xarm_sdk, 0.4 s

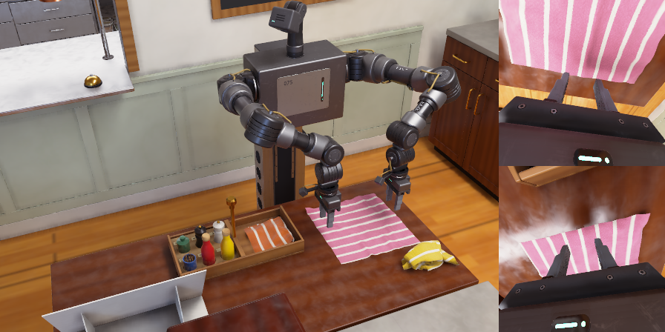R 496 -70 67, 0 0 -100, -100 2 0, 47. L 503 194 67, 0 0 -100, -100 3 0, 47. Base. Camera 1726 -731 1272, -78 25 -57, 33 94 -4
right.set_servo_cartesian([496.3, -70.4, 66.7, -179.9, 0.2, -91.2])
right.set_gripper_position(365)
left.set_servo_cartesian([502.9, 194.0, 66.9, 179.8, -0.1, -91.4])
left.set_gripper_position(362)
base.move(0.0, 0.0, 0.0)

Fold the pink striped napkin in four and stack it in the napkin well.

right.set_servo_cartesian([492.8, -67.8, 30.0, -180.0, 0.2, -91.7])
left.set_servo_cartesian([500.4, 195.4, 31.4, 179.8, -0.1, -91.9])
